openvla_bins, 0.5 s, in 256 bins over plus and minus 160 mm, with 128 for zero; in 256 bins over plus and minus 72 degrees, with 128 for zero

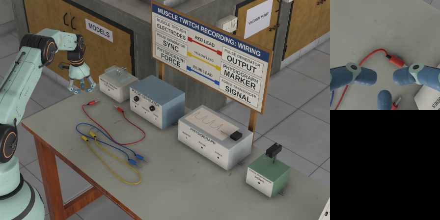R -366 -87 2179, 6 77 64, 77 -44 46, 23, tips 0 -19 133, 17 9 133, -17 9 133. Base. Camera 1308, 1 -81 -59

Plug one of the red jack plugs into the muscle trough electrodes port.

130 156 154 128 132 131 40 128 128 128 128 128 128 129 128 128 128 128 128
